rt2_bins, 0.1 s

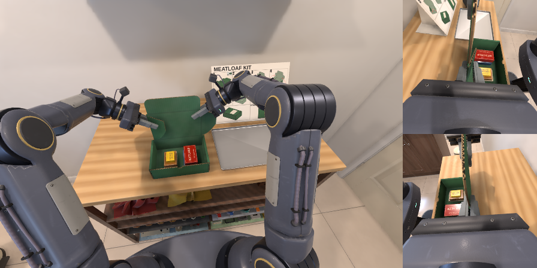R 550 -54 198, -1 82 -57, 100 0 -1, 2. L 544 111 174, -1 -82 -58, -100 0 1, 13. Base. Head -8 47. Camera 53 -11 624, 67 -10 -73, -14 -99 0

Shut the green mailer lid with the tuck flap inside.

0 128 128 128 128 128 128 254 129 127 128 128 128 128 233 128 128 128 128 128
